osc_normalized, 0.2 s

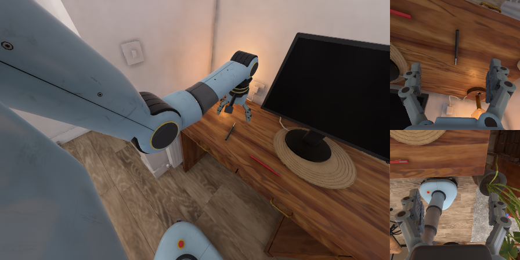R 515 -241 264, 0 0 -100, 0 -100 0, 104. L 550 240 164, 18 1 -98, -24 97 -4, 104. Camera 126 56 549, 47 47 -74, 71 -71 0

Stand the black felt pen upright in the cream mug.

[0.000, -0.004, -0.141, 0.000, 0.000, 0.000, -1.00, -0.001, -0.005, -0.133, 0.000, 0.000, 0.000, -1.00]
